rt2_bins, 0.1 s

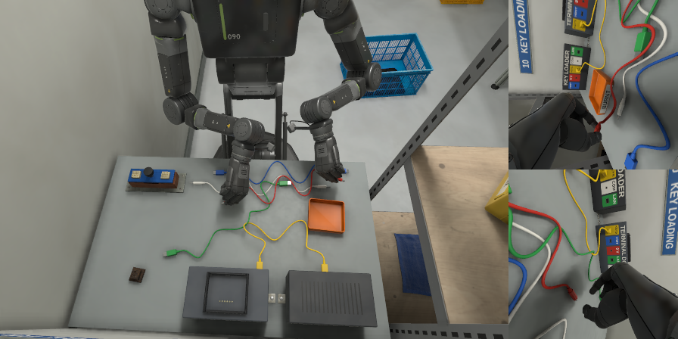R 451 -79 47, 22 -61 -76, 96 29 4, 11, tips 15 28 124, 15 65 125, 6 44 74, -10 40 66, -22 39 59. L 395 267 62, 24 60 -76, -95 32 -4, 0, tips 13 -36 125, 16 -57 126, 7 -44 67, -10 -42 60, -22 -41 54. Base. Camera 802 29 901, -46 -2 -89, 0 100 -3

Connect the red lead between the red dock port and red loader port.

0 128 129 128 128 128 128 227 128 128 128 128 128 128 128 128 128 128 128 128 128 128 128 128 128 128 128 128 127 255 128 128 128 128 128 128 128 128 128 128 128 128 128 128 128 128 128 128
